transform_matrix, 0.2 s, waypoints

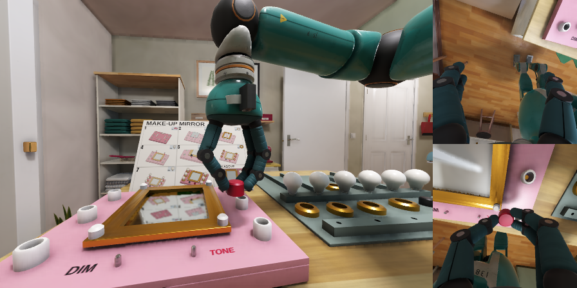R 387 -133 111, 0 0 -100, 3 -100 0, 18, tips 0 -18 145, 12 17 146, -12 17 146. L 320 301 218, 0 0 -100, 0 -100 0, 126, tips 0 75 145, 12 -74 147, -12 -74 147. Base. Head -20 2. Camera 185 -31 174, 94 -34 -3, -34 -94 0
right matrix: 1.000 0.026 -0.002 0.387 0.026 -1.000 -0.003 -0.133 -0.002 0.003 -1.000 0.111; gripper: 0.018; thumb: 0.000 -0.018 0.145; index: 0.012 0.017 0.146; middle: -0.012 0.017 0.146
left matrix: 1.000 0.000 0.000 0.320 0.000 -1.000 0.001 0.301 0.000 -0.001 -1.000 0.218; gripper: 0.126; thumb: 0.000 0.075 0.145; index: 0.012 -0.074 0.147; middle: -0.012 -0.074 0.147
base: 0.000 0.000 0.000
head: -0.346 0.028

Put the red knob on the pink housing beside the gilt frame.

right matrix: 1.000 -0.022 -0.001 0.369 -0.022 -1.000 -0.004 -0.090 -0.001 0.004 -1.000 0.097; gripper: 0.003; thumb: 0.000 -0.006 0.140; index: 0.012 0.008 0.144; middle: -0.012 0.008 0.143
left matrix: 1.000 0.000 0.000 0.320 0.000 -1.000 0.000 0.301 0.000 0.000 -1.000 0.218
